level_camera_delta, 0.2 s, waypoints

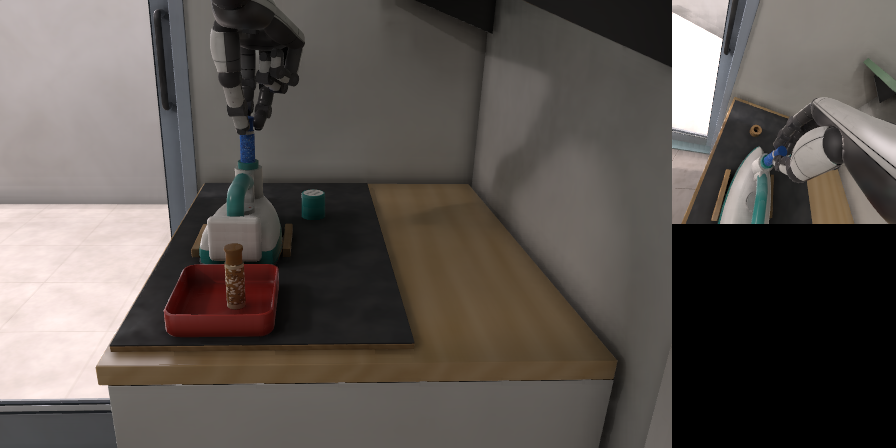R -131 166 857, -3 100 6, 29 -5 96, 10, tips 21 51 176, 33 83 178, 9 81 177, -14 61 79, -31 60 72. Base. Camera 1157, 0 36 93, 100 -1 0

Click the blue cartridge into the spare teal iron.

R500503500500500500490t502508498i499494498m500497499r500500500l501500500 B500500500
